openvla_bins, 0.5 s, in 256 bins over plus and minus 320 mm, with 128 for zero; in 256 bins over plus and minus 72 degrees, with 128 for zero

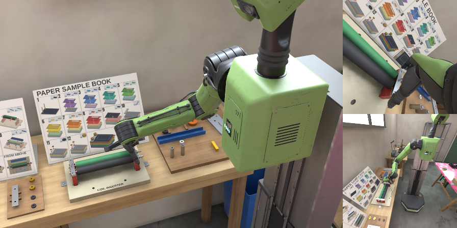R -146 144 1466, 26 71 66, -32 -58 75, 70, tips 15 -12 123, 15 103 125, 6 43 73, -10 40 65. Base. Camera 1052, -1 -81 -58

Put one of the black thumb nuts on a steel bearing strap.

130 119 125 133 127 128 186 128 128 128 128 128 128 128 128 128 128 128 128 128 128 128
